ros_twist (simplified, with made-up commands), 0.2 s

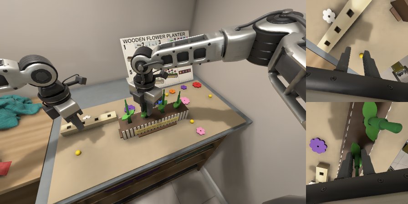R 442 -63 926, 1 0 -100, -77 -64 0, 20. L 430 188 931, 0 0 -100, -78 -63 0, 29. Base. Head -13 44. Camera 120 -18 1286, 70 -16 -69, -22 -98 0

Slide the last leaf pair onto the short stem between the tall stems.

right_twist: {linear: {x: 0.000, y: -0.002, z: -0.015}, angular: {x: 0.00, y: 0.00, z: 0.00}}
right_gripper: {position: 0.000}
left_twist: {linear: {x: 0.000, y: 0.000, z: 0.000}, angular: {x: 0.00, y: 0.00, z: 0.00}}
left_gripper: {position: 0.029}
cmd_vel: {linear: {x: 0.000, y: 0.000}, angular: {z: 0.00}}
head: {pan: 0.00, tilt: 0.00}
